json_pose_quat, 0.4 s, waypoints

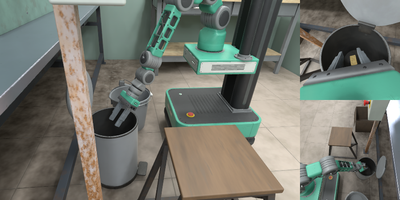R 593 289 346, 57 31 -76, 47 -88 0, 52. Camera 531 1130 945, -11 -86 -50, -99 11 3
{"arm": {"position": [0.593, 0.289, 0.346], "rotation": [0.084, -0.911, -0.228, -0.334], "gripper": 0.052}}

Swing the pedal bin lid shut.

{"arm": {"rotation": [0.084, -0.911, -0.228, -0.333], "gripper": 0.056}}
